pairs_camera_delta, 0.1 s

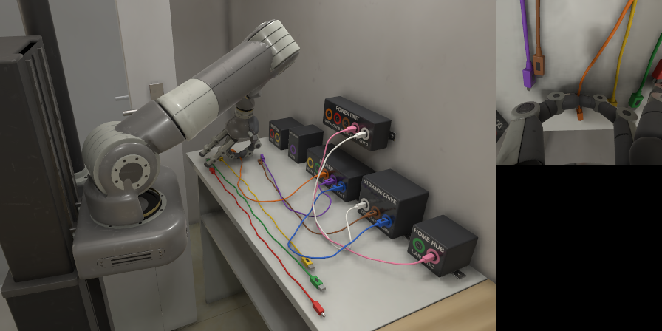R -33 -32 1418, -11 78 61, -92 15 -35, 0, tips 0 -12 158, 30 126 156, 0 7 161, -30 126 155. Camera 648, 0 -88 -47

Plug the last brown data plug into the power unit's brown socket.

position x=+0 y=+0 z=+0 thumb thumb_x=+0 thumb_y=-2 thumb_z=+0 index index_x=+0 index_y=-1 index_z=+0 middle middle_x=+0 middle_y=-3 middle_z=-4 ring ring_x=+0 ring_y=-2 ring_z=+2
